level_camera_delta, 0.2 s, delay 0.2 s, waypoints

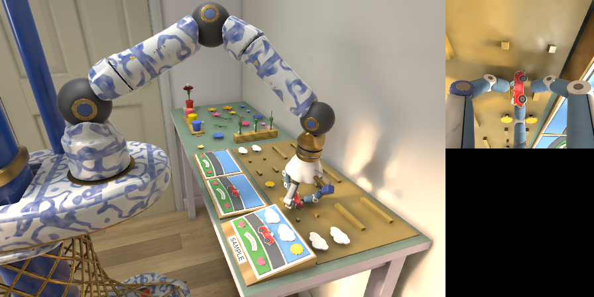R 189 460 605, -6 99 14, -98 -8 15, 37, tips 0 -26 133, 23 13 132, -23 14 133. Base. Camera 470, -1 44 90, 100 3 0

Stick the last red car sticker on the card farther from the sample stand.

R502506497499516500499t500499500i500500500m500500500 B500500500
